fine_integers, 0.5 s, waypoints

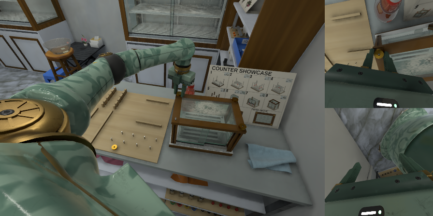R -9 -254 641, 1 0 -100, -32 95 -1, 110. L 543 381 1069, -1 0 -100, 15 -99 -1, 28. Base. Camera 86 56 1517, 51 49 -71, 69 -72 0
-900,-25381,64098,-5108,30891,-70,11000,54299,38067,106916,-31277,-2407,182,2787,0,0,0

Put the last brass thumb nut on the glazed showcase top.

-894,-25377,64102,-5115,30887,-71,10999,54216,38084,108852,-31291,-2283,183,4234,3,-6,4
